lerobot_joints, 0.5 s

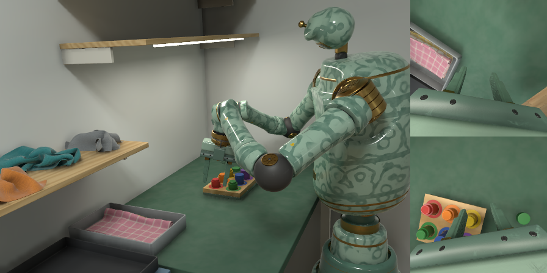R joints 33 39 -29 121 79 -122 78, 482 -244 93, 38 4 -92, 9 -100 -1, 51. L joints 65 36 -56 116 110 -136 26, 470 164 151, 21 0 -98, -98 0 -21, 51. Torso joints 311. Base. Camera 331 1336 579, 13 -96 -24, -99 -12 -5
{"right_j1.pos": 33.3, "right_j2.pos": 39.1, "right_j3.pos": -28.7, "right_j4.pos": 120.8, "right_j5.pos": 79.4, "right_j6.pos": -121.9, "right_j7.pos": 78.2, "right_grip.pos": 46, "left_j1.pos": 64.8, "left_j2.pos": 36.2, "left_j3.pos": -56.5, "left_j4.pos": 116.5, "left_j5.pos": 109.9, "left_j6.pos": -136.1, "left_j7.pos": 25.8, "left_grip.pos": 46, "t1.pos": 311.2, "forward.pos": 0.0, "left.pos": 0.0, "turn_left.pos": 0.0}

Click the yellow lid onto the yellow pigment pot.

{"right_j1.pos": 32.5, "right_j2.pos": 42.2, "right_j3.pos": -20.6, "right_j4.pos": 110.2, "right_j5.pos": 75.0, "right_j6.pos": -114.1, "right_j7.pos": 71.1, "right_grip.pos": 46, "left_j1.pos": 65.0, "left_j2.pos": 36.3, "left_j3.pos": -56.6, "left_j4.pos": 116.6, "left_j5.pos": 110.0, "left_j6.pos": -136.2, "left_j7.pos": 26.0, "left_grip.pos": 46, "t1.pos": 310.9, "forward.pos": 0.0, "left.pos": -0.2, "turn_left.pos": 0.0}
